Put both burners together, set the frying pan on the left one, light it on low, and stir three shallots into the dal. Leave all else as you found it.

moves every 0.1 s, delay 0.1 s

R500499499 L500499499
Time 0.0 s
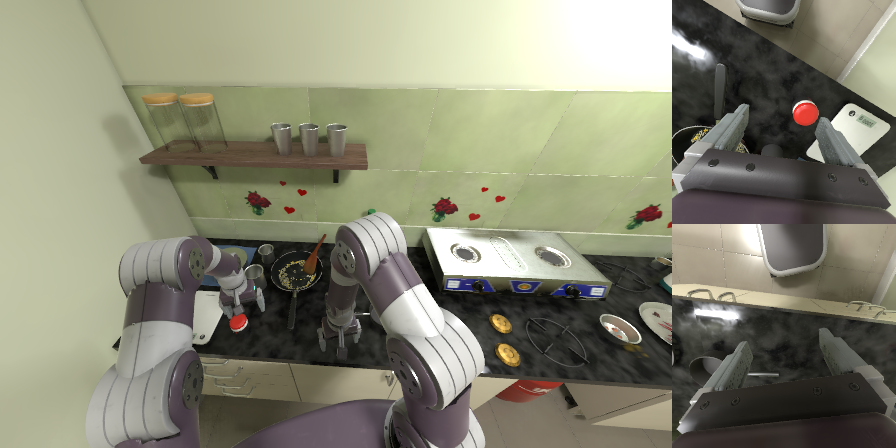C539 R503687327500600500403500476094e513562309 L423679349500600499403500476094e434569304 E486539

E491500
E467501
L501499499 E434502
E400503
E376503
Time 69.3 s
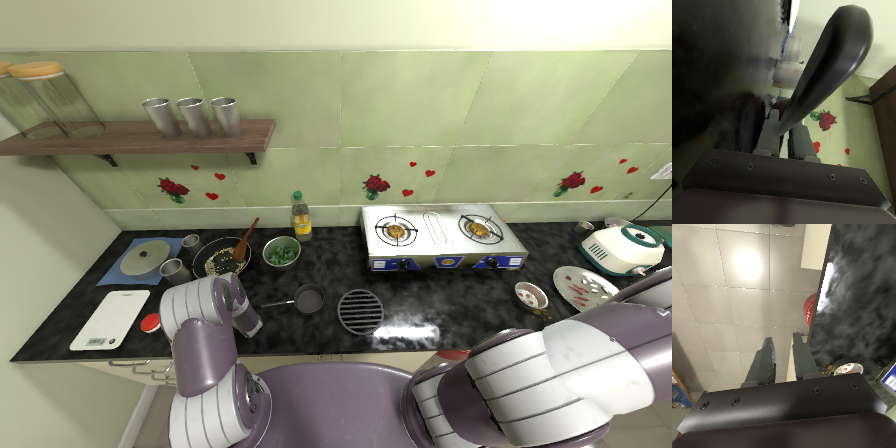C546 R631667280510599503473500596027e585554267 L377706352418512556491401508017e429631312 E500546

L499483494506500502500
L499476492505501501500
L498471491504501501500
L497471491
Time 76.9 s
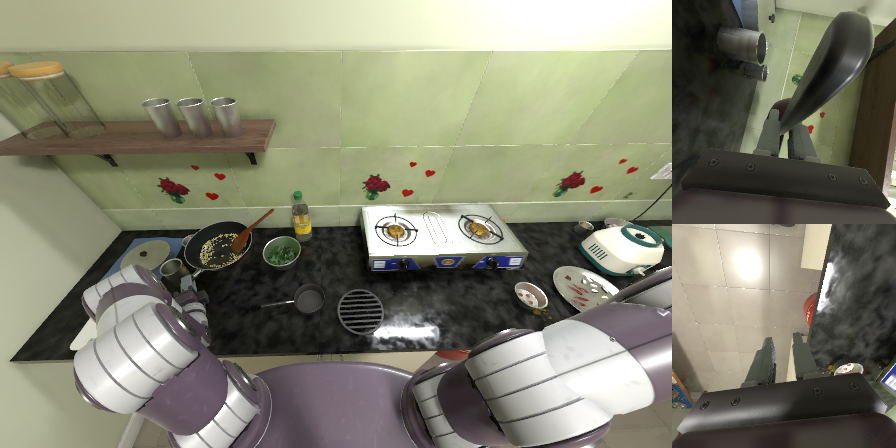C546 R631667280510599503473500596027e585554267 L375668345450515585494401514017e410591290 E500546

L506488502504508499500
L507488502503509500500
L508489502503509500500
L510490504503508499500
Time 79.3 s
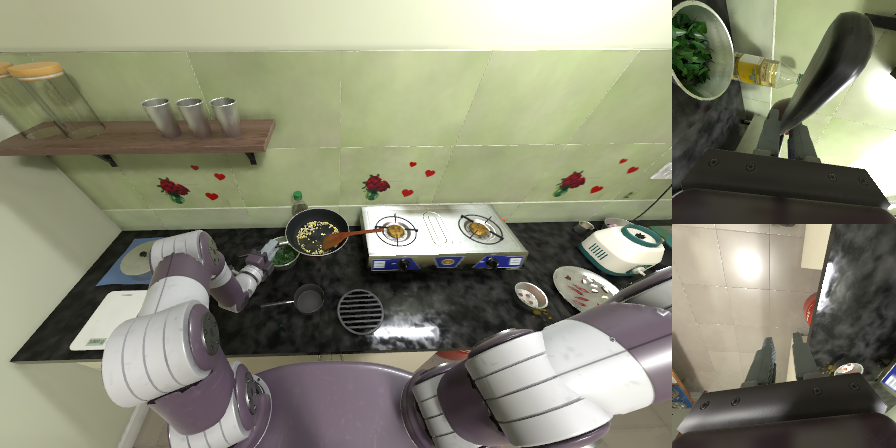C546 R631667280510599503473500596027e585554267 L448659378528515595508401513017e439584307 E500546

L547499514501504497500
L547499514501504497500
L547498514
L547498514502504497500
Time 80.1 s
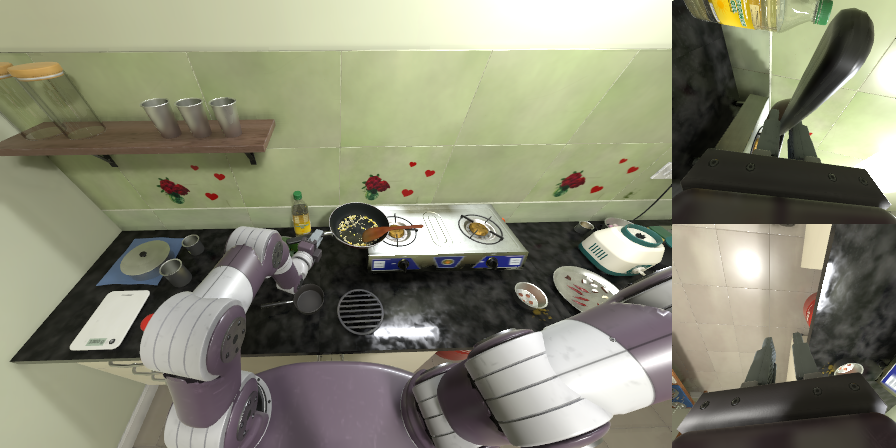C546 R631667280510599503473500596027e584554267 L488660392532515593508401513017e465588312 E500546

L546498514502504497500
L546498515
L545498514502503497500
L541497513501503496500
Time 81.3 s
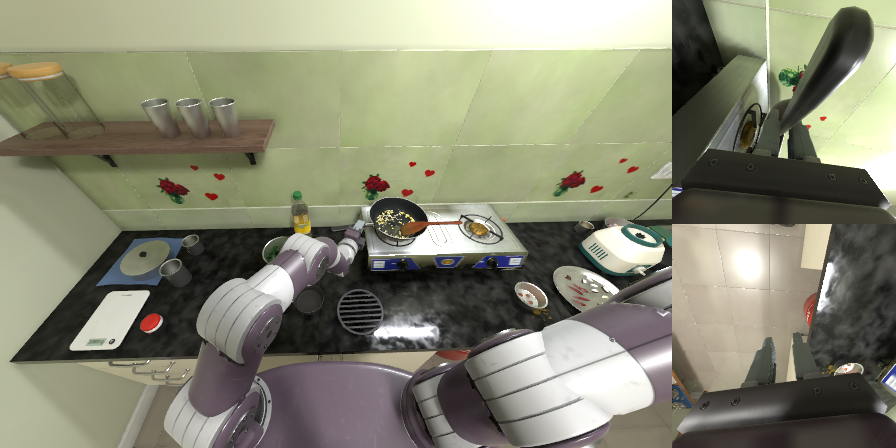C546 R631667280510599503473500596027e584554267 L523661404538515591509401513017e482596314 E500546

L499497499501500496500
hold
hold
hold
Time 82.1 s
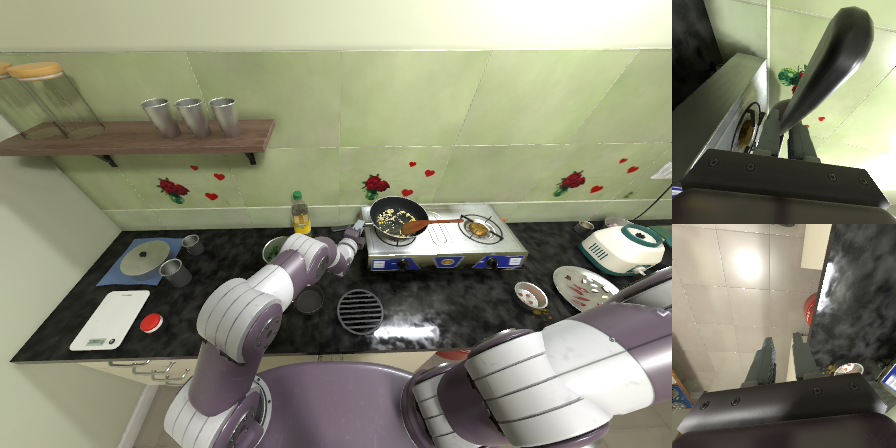C546 R631667280510599503473500596027e584554267 L523661404539515591506401513017e482597314 E500546

hold
hold
hold
hold
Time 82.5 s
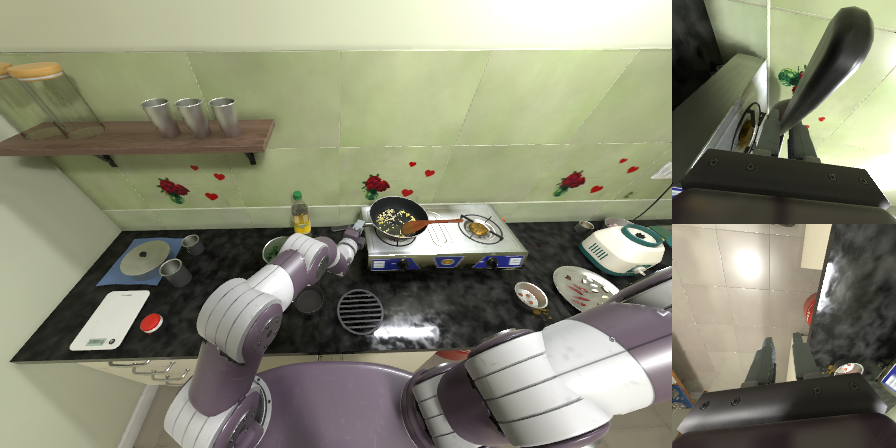C546 R631667280510599503473500596027e584554267 L523661404539515591506401513017e482597314 E500546

hold
hold
hold
hold
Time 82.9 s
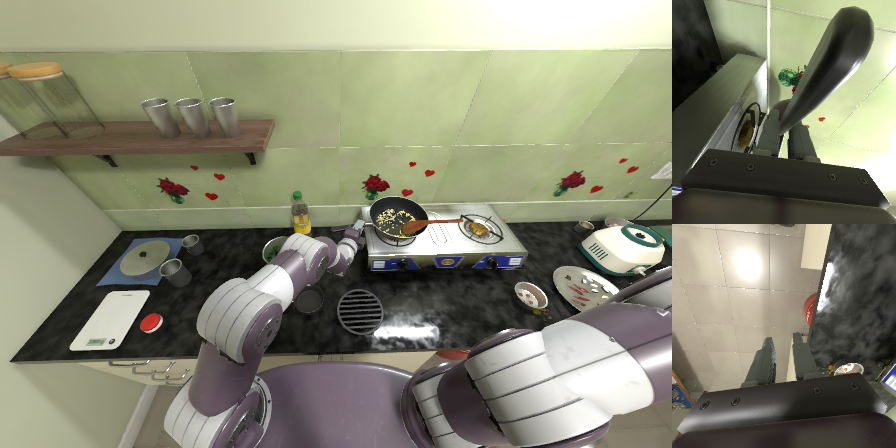C546 R631667280510599503473500596027e584554267 L523661404539515591506401513017e482597314 E500546

hold
hold
hold
hold
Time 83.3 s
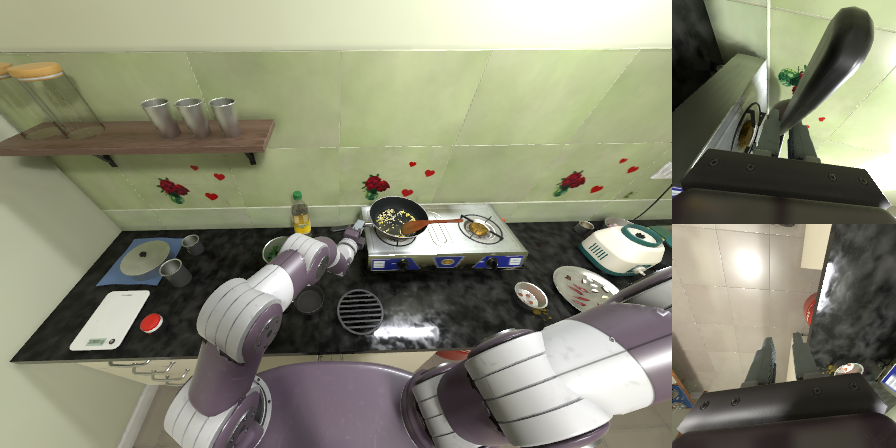C546 R631667280510599503473500596027e584554267 L523661404539515591506401513017e482597314 E500546

hold
hold
hold
hold
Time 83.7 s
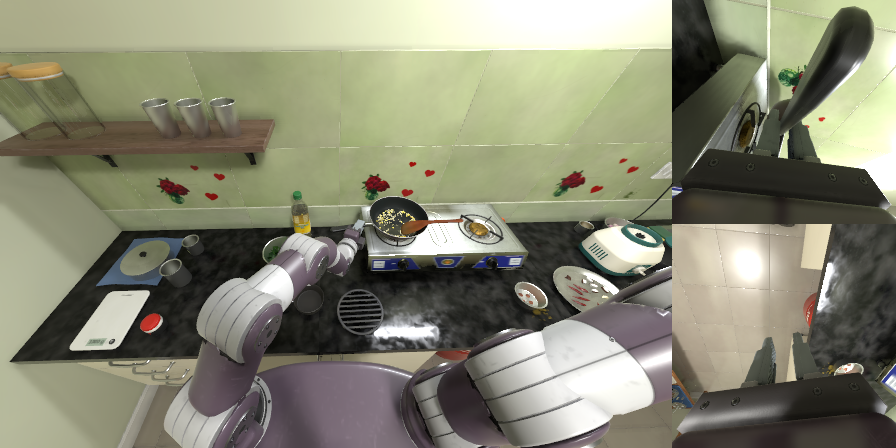C546 R631667280510599503473500596027e584554267 L523661404539515591506401513017e482597314 E500546

hold
hold
hold
L500504498
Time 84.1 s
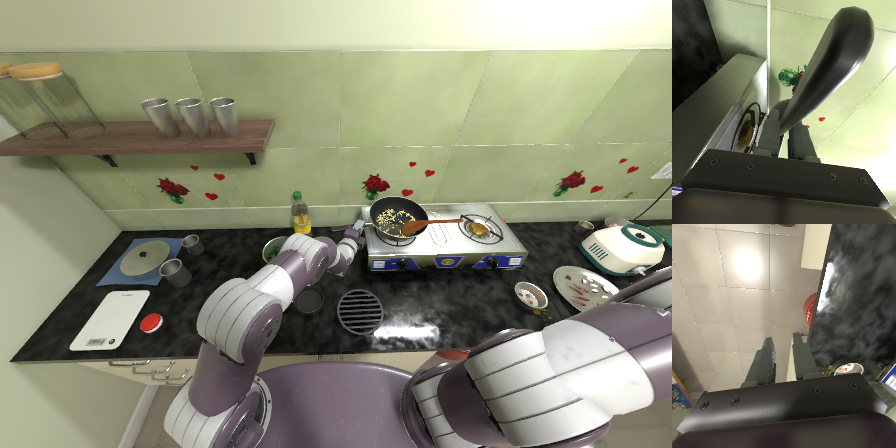C546 R631667280510599503473500596027e584554267 L523661404539515591506401513017e482597314 E500546

L501512498
L501515498
L501511499
L500507498501500498500
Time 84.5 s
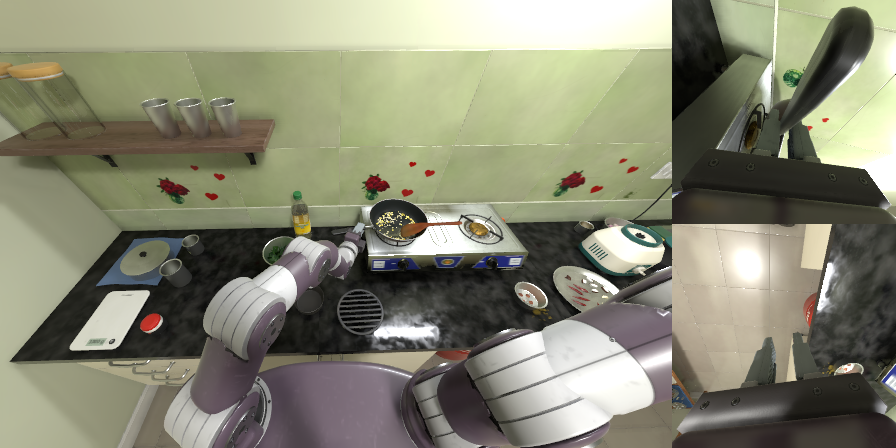C546 R631667280510599503473500596027e584554267 L524667404538514591506401513017e483602316 E500546

L499506498500500502523
L499503498
L499503498
hold
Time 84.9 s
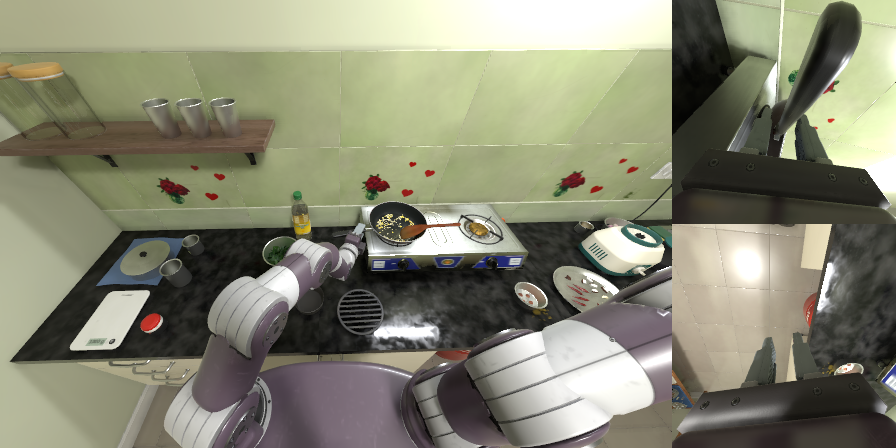C546 R631667280510599503473500596027e584554267 L524669404538516591508401513040e484603316 E500546

hold
hold
hold
hold
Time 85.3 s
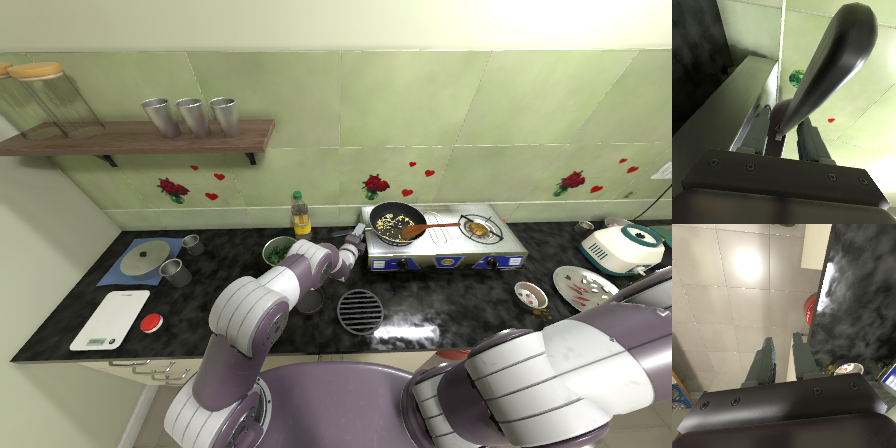C546 R631667280510599503473500596027e584554267 L524669404538515591508401513040e484604316 E500546

hold
hold
L498500499
hold
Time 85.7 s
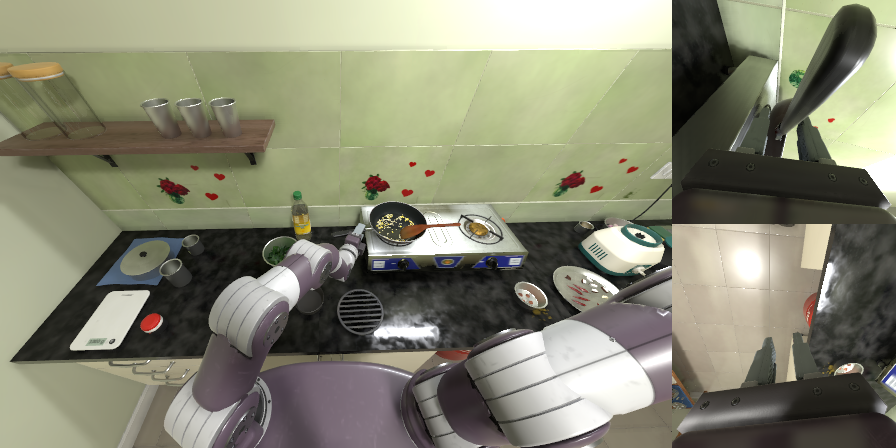C546 R631667280510599503473500596027e584554267 L524669404538515591508401513040e484604316 E500546

hold
hold
hold
hold
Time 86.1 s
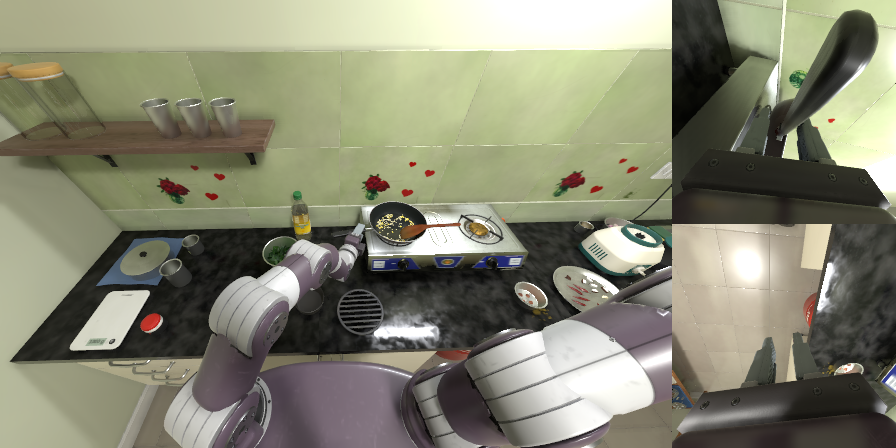C546 R631667280510599503473500596027e584554267 L524670404538515591508401513040e484604316 E500546

hold
hold
hold
L494496487
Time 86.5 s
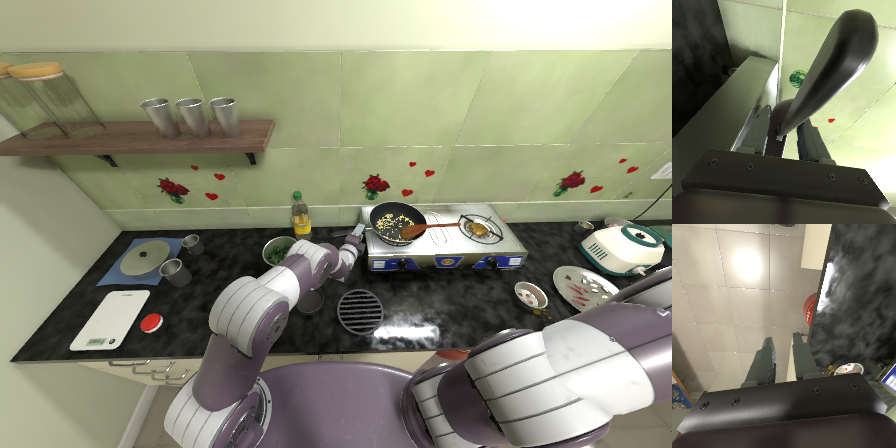C546 R631667280510599503473500596027e584554267 L524670404538515591508401513040e484604316 E500546

L489494474
L484492464
L483491460500500500500
L488489460497499497500
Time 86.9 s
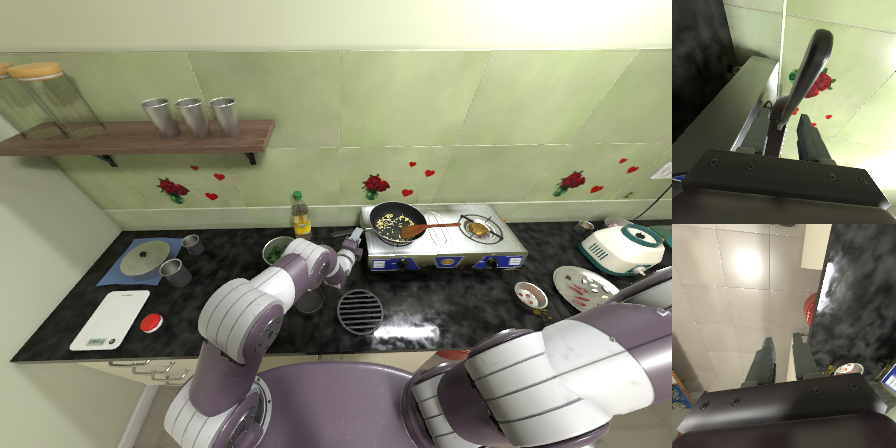C546 R631667280510599503473500596027e584554267 L519668393538516591508401514040e482596311 E500546

L496489463493497492500
L510493472487493485500
L523498480483491479497
L531503484482489476500
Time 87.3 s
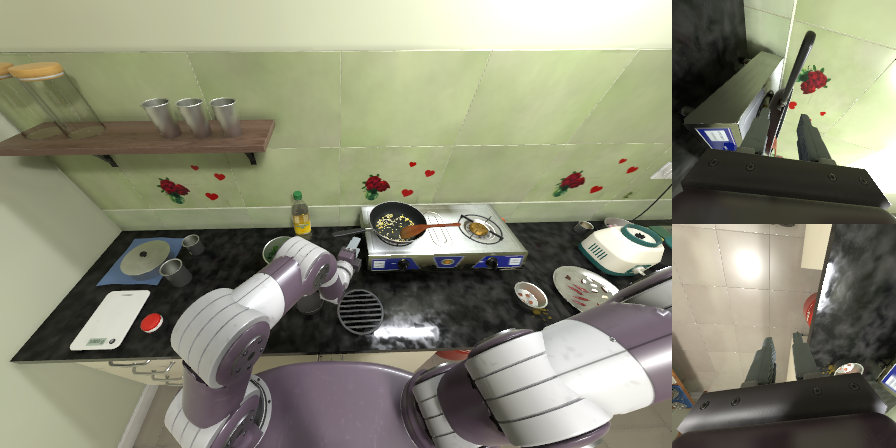C546 R631667280510599503473500596027e585554268 L521664380535522591492404527039e486588304 E500546

L533506483482487476500
L533506483483486477500
L532506483485485477500
L532506483487484476500
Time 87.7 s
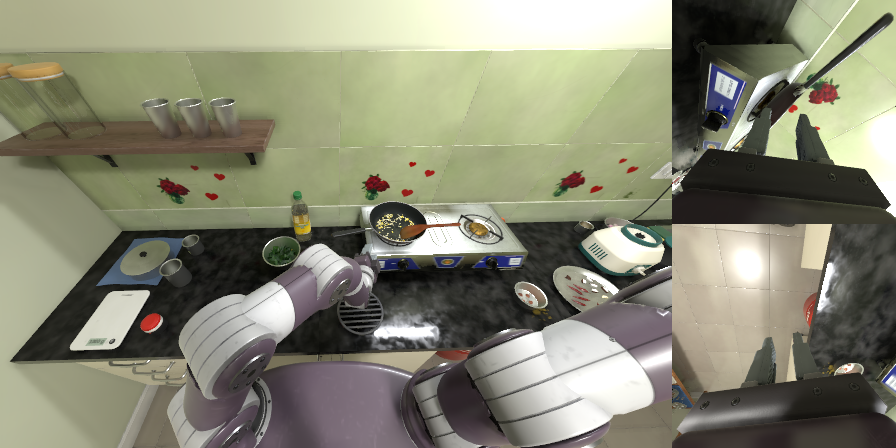C546 R631667280510599503473500596027e584554267 L535667373528534590454422543037e496587297 E500546

L532507483488483476497
L531511484490481476500
L529515485492480477500
L527518485494480477500
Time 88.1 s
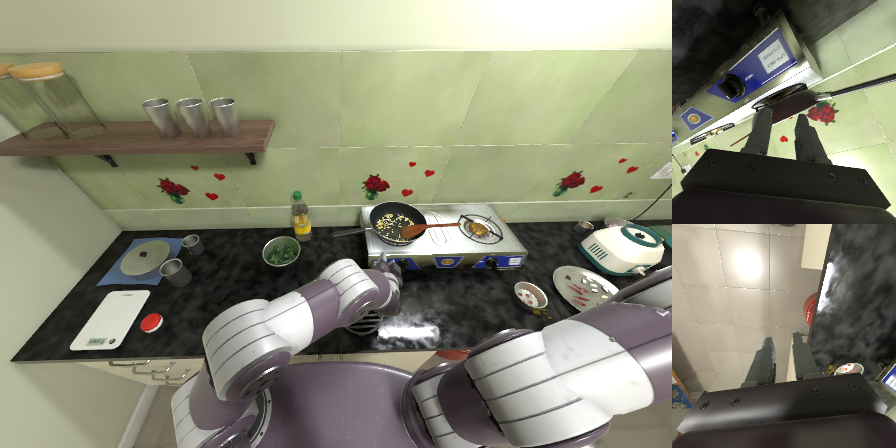C546 R631667280510599503473500596027e584554268 L549671367517540590420452536034e507593291 E500546

L525520486496480476500
L524521487498480476500
L523520487499481478500
L518516489500485482500
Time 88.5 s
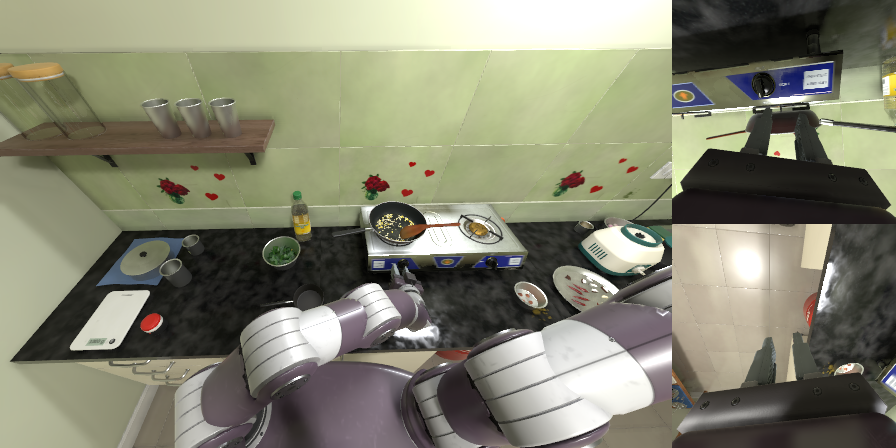C546 R631667280510599503473500596027e584554268 L560680361503541591402484511034e517607286 E500546

L512511492501490487500
L506505496501495493500
hold
hold
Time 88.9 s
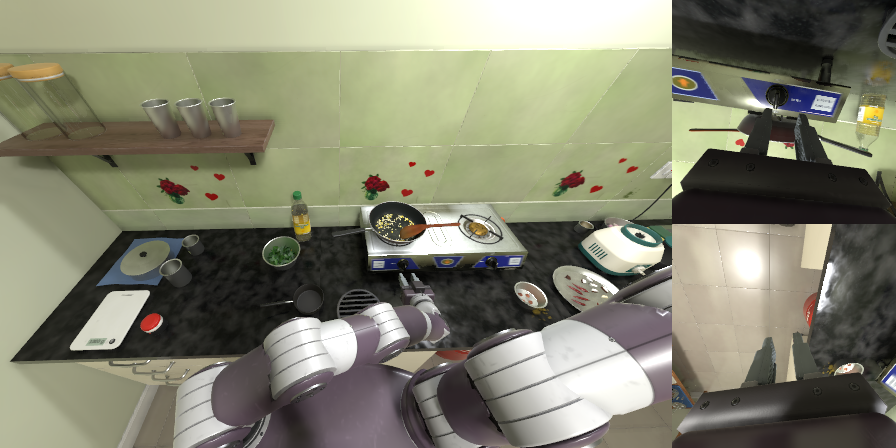C546 R631667280510599503473500596027e583554268 L565684359497540591400500497034e519614285 E500546

hold
hold
L501503509501500500497
L504508518501500500493
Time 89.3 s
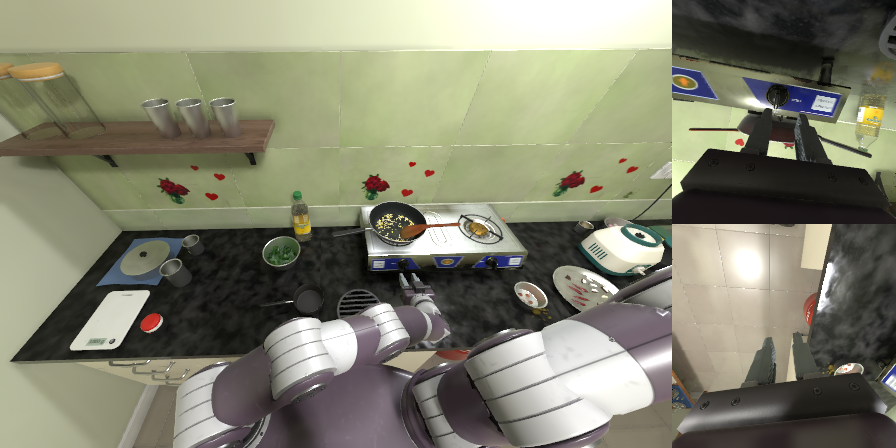C546 R631667280510599503473500596027e584554268 L565684359498540592400500498034e519615285 E500546

L506512525500501500500
L506512525
L503507516
Le504502505
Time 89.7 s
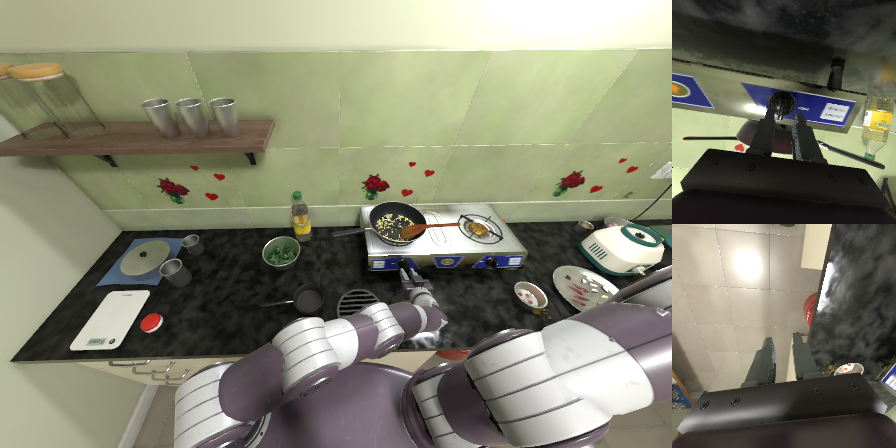C546 R631667280510599503473500596027e584554267 L567689369498540592400500498027e519625290 E500546

Re501502500 L500498500e507493504
Re502501500 L500499500e507493503
L500501506
L500505512
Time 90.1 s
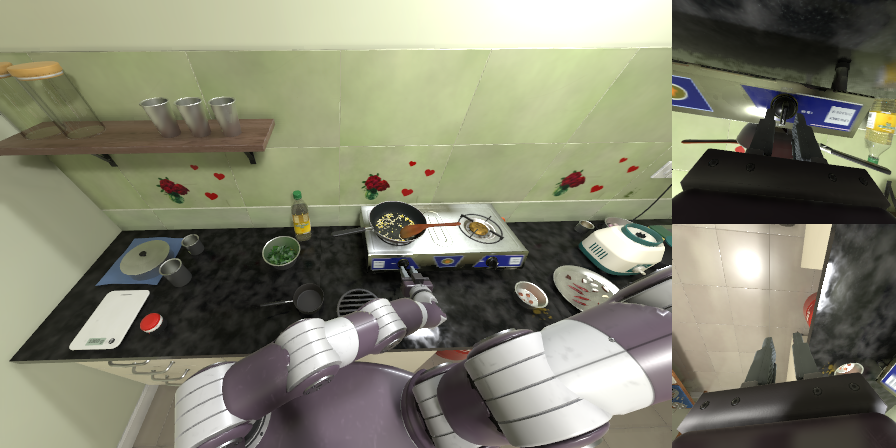C546 R631667280510599503473500596027e584554268 L568689370498540592400500498027e521622292 E500546

L499506514
L498505512
L499502507
hold
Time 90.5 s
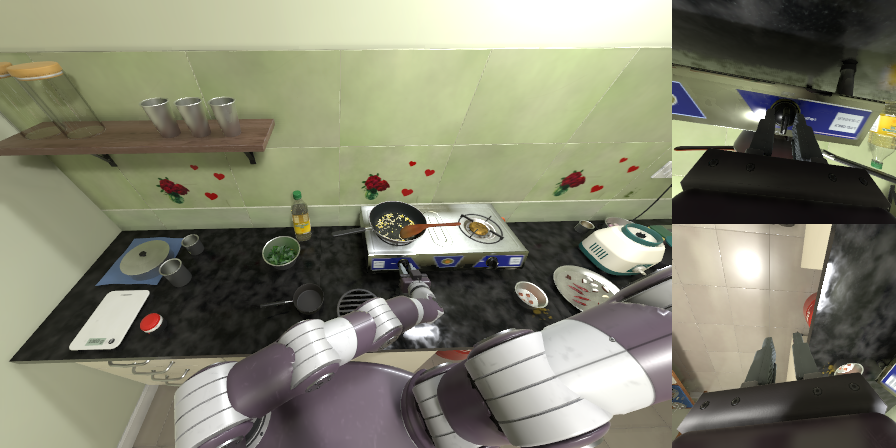C546 R631667280510599503473500596027e584553267 L568691375498540592400500498027e520628294 E500546

hold
L499499499500500500473
hold
L499499499
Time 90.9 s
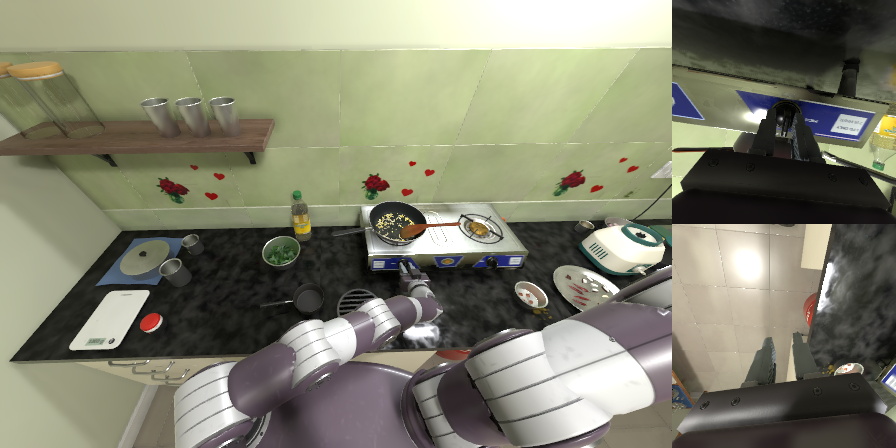C546 R631667280510599503473500596027e584554268 L568691376498540592400500498008e520628294 E500546

hold
hold
hold
L500499500500496490500
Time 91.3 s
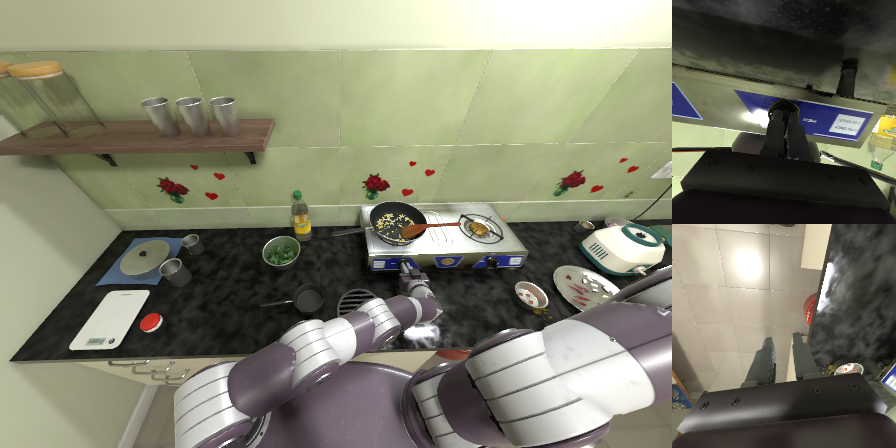C546 R631667280510599503473500596027e584554267 L568691376498540592400500498008e520628294 E500546

L500499500501491478500
L500499500501486466500
L500499500501483459500
Re502501500 L500499500501481454500e500501500
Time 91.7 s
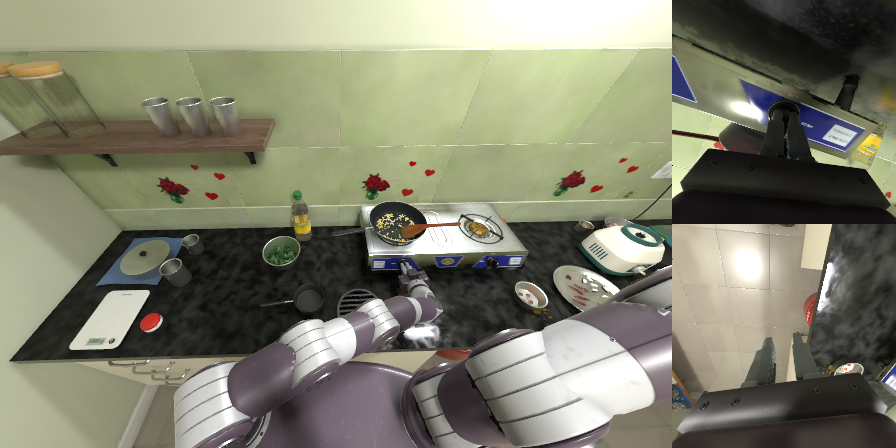C546 R631667280510599503473500596027e584554268 L568691376498540592408534483008e519629294 E500546

L500499500502480452500
Re502500500 L500499500502480451500e501499500
L500499500502480451500
L500499500502481454500
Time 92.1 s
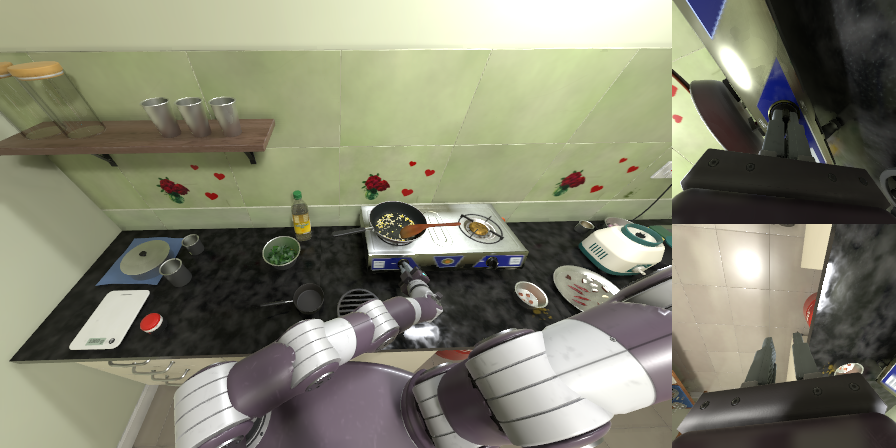C546 R631667280510599503473500596027e584553268 L567691376498540592458583463008e520629294 E500546

Re502501500 L500499500502483458500e500501500
L500499500502486466500
L500498500501490475500
L500498500501495486500
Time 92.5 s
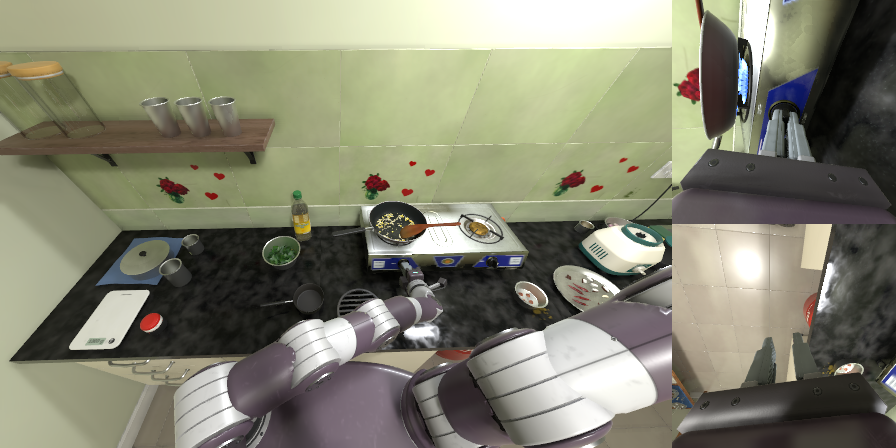C546 R631667280510599503473500596027e584553268 L567691376497540592516590461008e519629294 E500546

hold
hold
hold
L500498500501496488500
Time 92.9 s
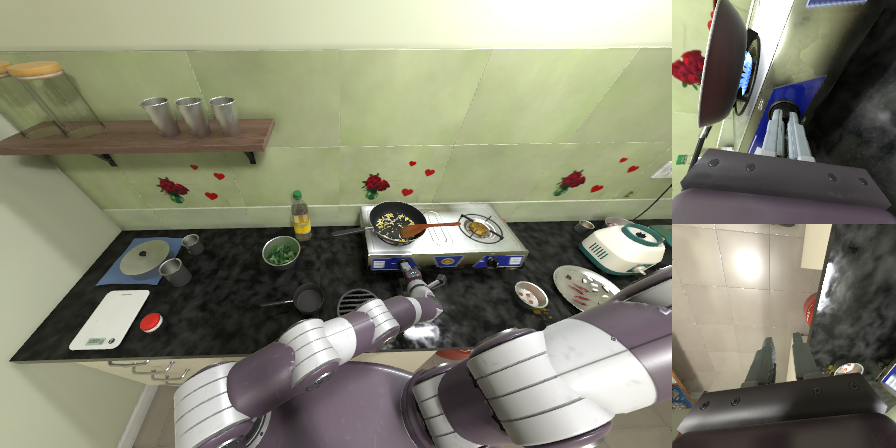C546 R631667280510599503473500596027e584553268 L567691376498540591525589461008e519629294 E500546

L500498500502490476500
L500498500502485464500
L500498500502482456500
L500498500502480452500
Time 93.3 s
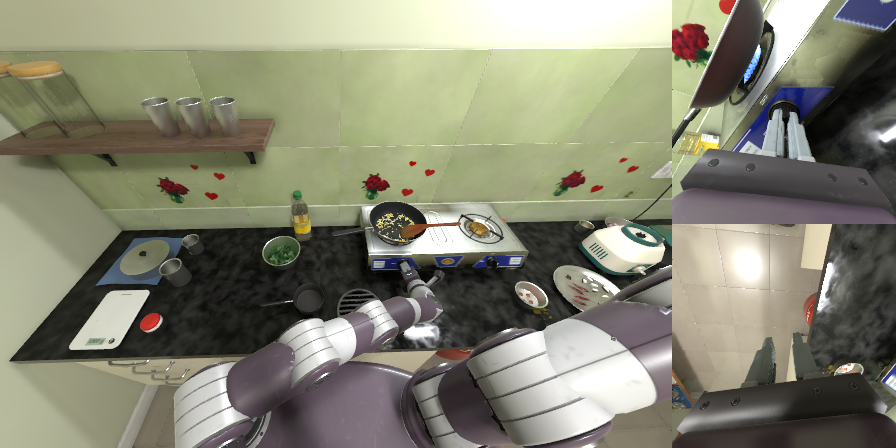C546 R631667280510599503473500596027e584553268 L568691376498540591562572470008e518630293 E500546

L500498500502480452500
L500498500502482457500
L499499499500499499500
hold
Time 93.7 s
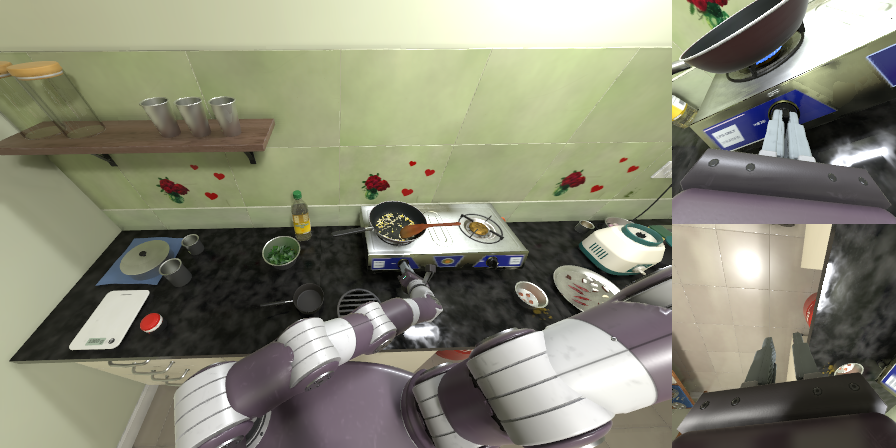C546 R631667280510599503473500596027e584553268 L567691376498540591583552479008e518631293 E500546

hold
L499499499500500499500
hold
L499499499500500500500
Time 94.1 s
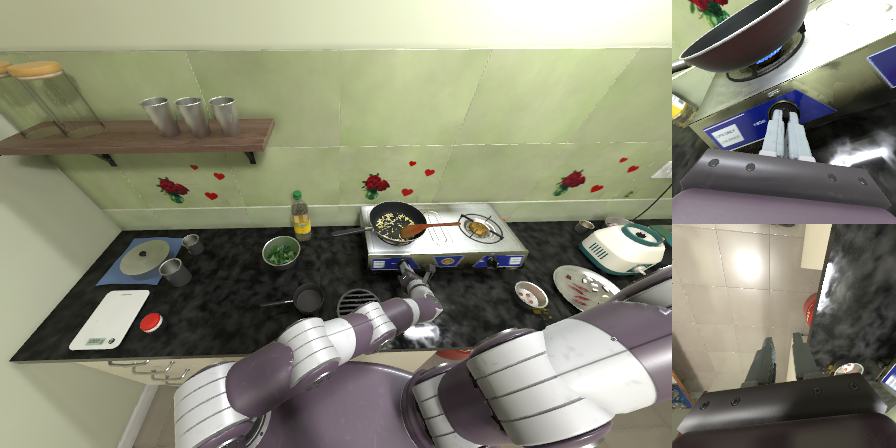C546 R631667280510599503473500596027e584553268 L567691375498540591584551479008e518631293 E500546

hold
hold
hold
hold
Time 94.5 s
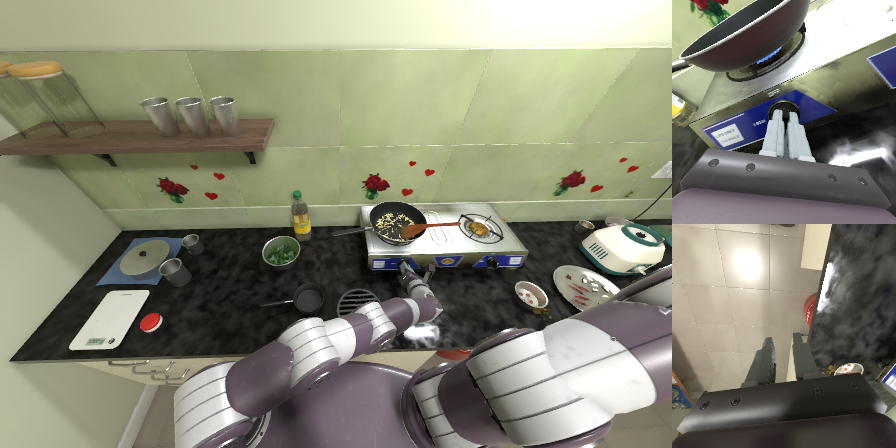C546 R631667280510599503473500596027e584553268 L567691375498541591584551479008e518631293 E500546

hold
L499499499500500500514
hold
hold
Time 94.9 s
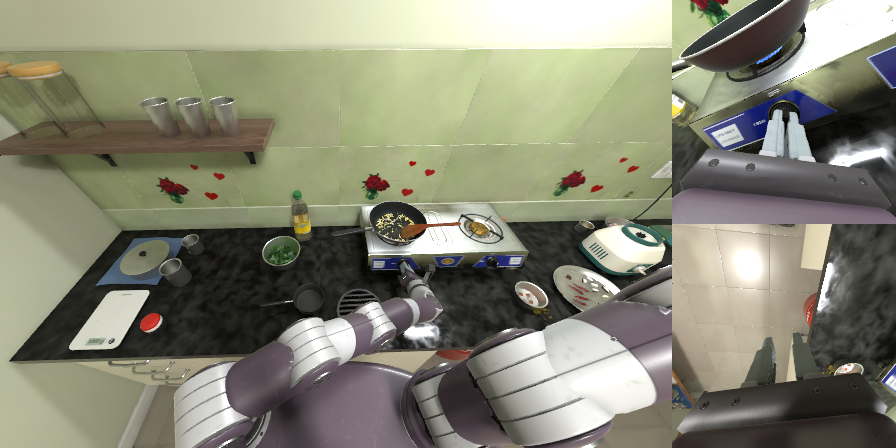C546 R631667280510599503473500596027e584553268 L568691376498540591584551479022e518631293 E500546

L498500499
hold
hold
hold
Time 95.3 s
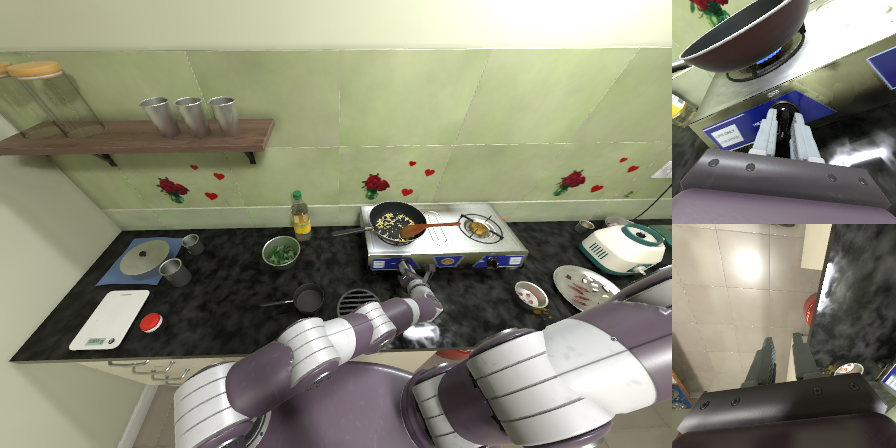C546 R631667280510599503473500596027e584553268 L567691376498541591584551479022e518631293 E500546

L497499499
L496499499 B500498500
L494498500 B500495500
L492499500 B499493500
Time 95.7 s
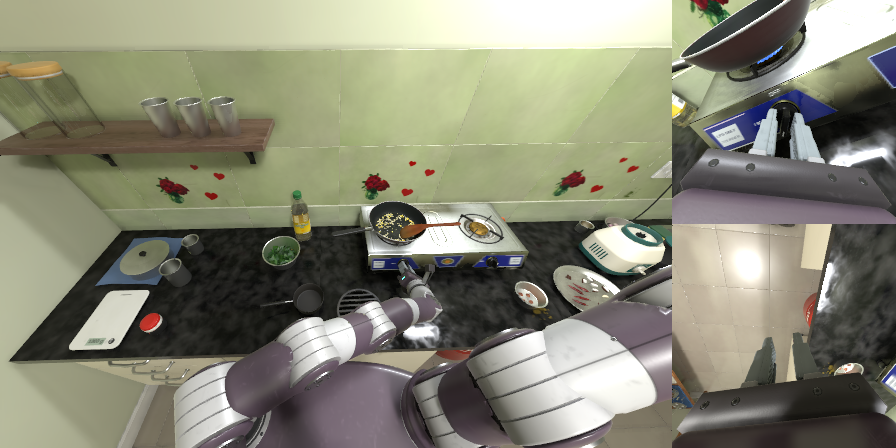C546 R631666280510599503473500596027e585553268 L567691375498541591583551479022e518630293 E500546

L491499500 B499492500
L489499500 B499490500
L486499500 B499488500
L485499501 B499487500
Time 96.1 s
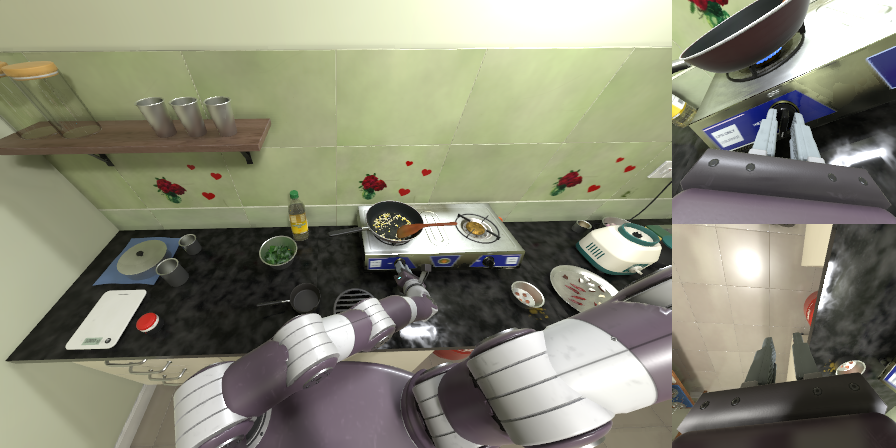C546 R631667280510599503473500596027e585553268 L563691376498541591583551479022e517626294 E500546

L484498501 B499486500
L483498501 B499486500
L482499501 B499485500
L482499501 B499485500
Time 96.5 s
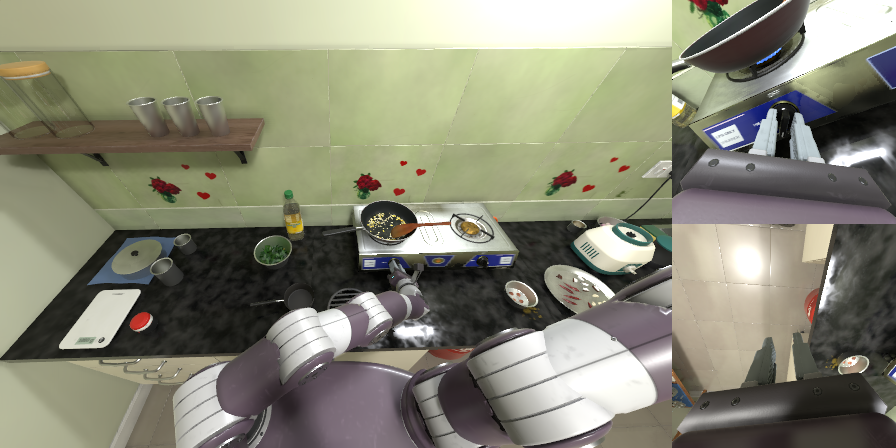C546 R631667280510599503473500596027e585553267 L556691376498541591583551479022e514621295 E500546

L483499500 B498485500
L483499500 B498485500
L484499500 B499486500
L486499501 B499488500
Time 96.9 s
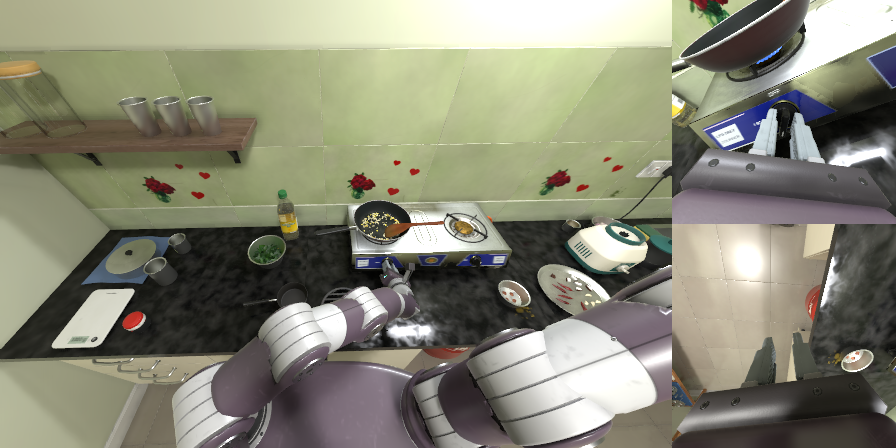C546 R631667280510599503473500596027e585553268 L550691377498541591583551479022e511618296 E500546

L487499501 B499489500
L488499501 B499490500
L490499500 B500492500
L493499500 B500494500
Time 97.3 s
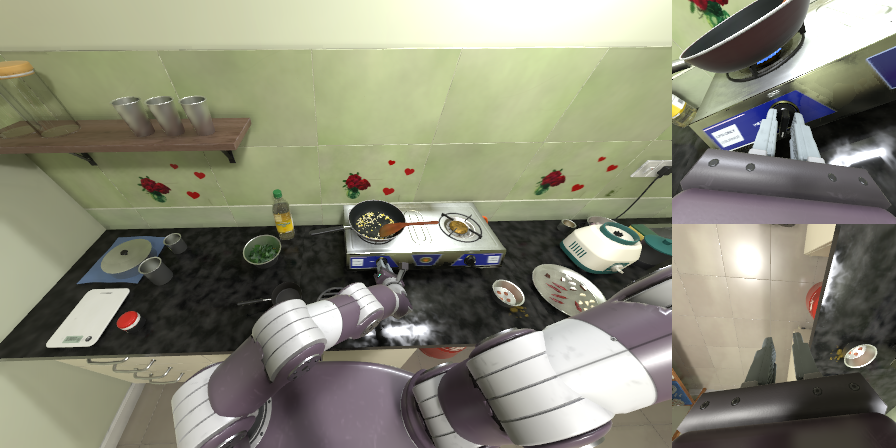C546 R631667280510599503473500596027e584553268 L545691377498541591583551479022e509616297 E500546

L495499500 B500496500
hold
L498498499
hold
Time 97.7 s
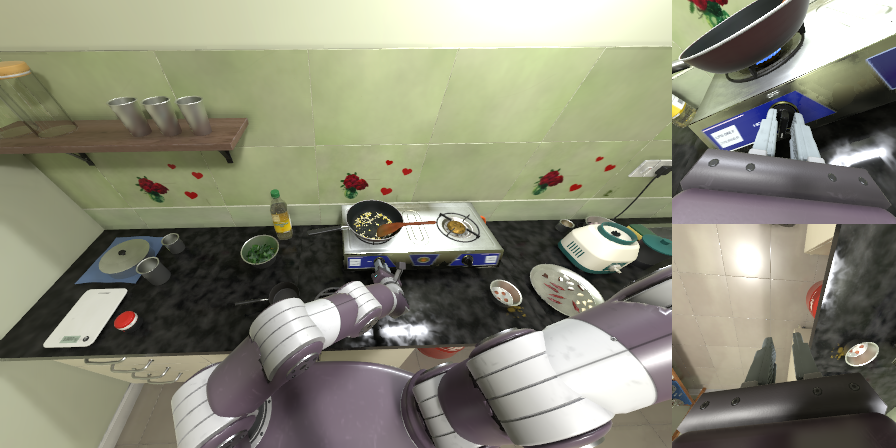C546 R630667280510599503473500596027e584553267 L543691377498541591583551479022e508615297 E500546

hold
hold
L499499499
L498500499500500500478
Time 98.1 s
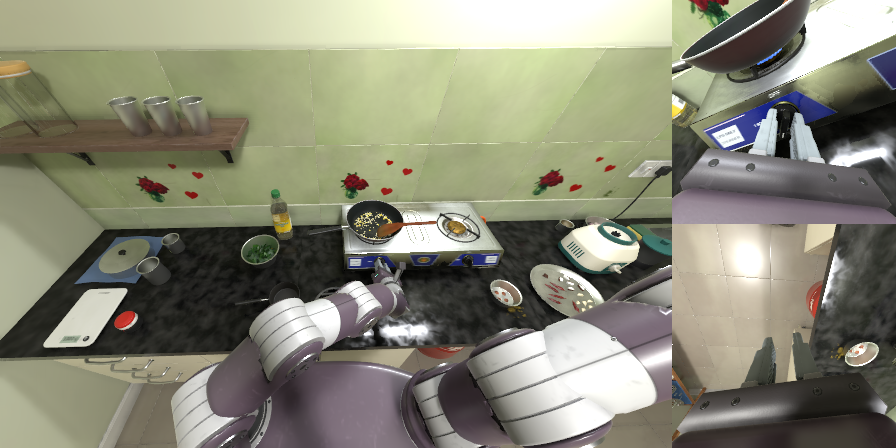C546 R631667280510599503473500596027e584553268 L544691377498541591583551479022e508615297 E500546

hold
hold
hold
L497499499500499498500
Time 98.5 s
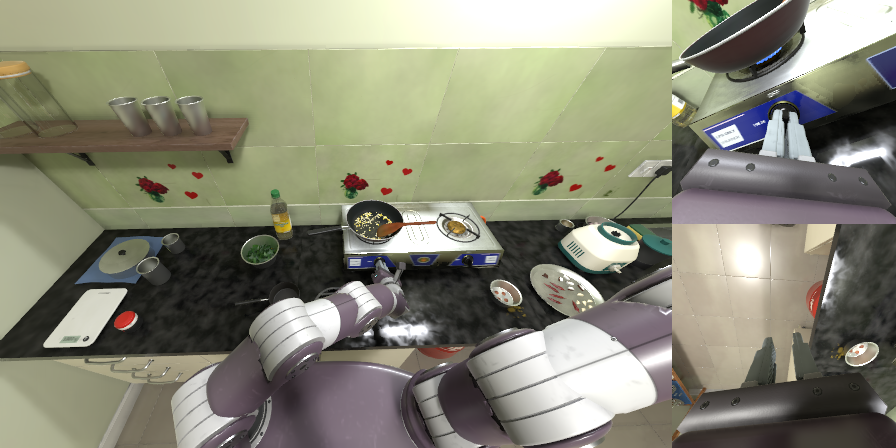C546 R631667280510599503473500596027e584553268 L543691377498541591583551479008e508615297 E500546

L497499499501495489500
L497499499502491479500
L497499499502489474500
L498499499502489474500
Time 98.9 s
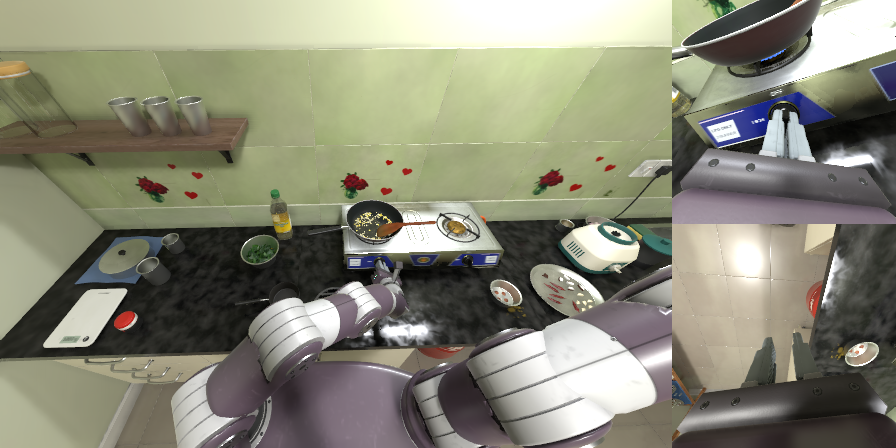C546 R630667280510599503473500596027e584553267 L543691377498541591593534487008e507616296 E500546

L498499499502490477500
L498499499501492481500
L498499499501494486500
L498499499501496491500
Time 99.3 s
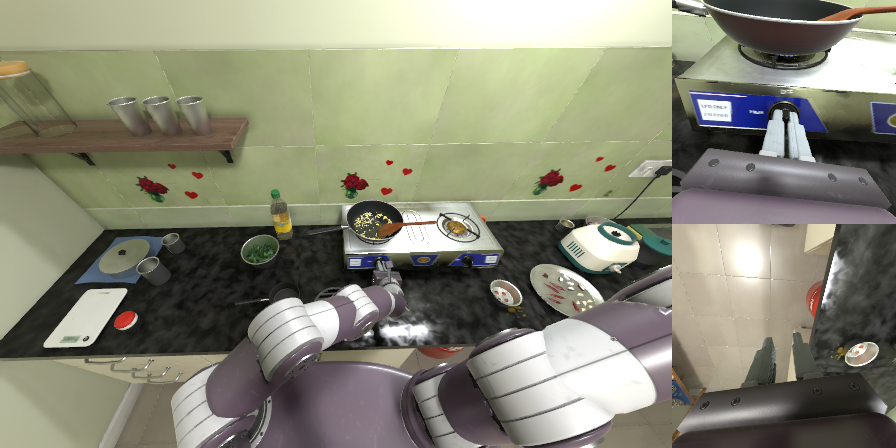C546 R631667280510599503473500596027e584553267 L543691377498541591600505500008e506617295 E500546

L498499499501498495500
L498499499501499498518
hold
hold
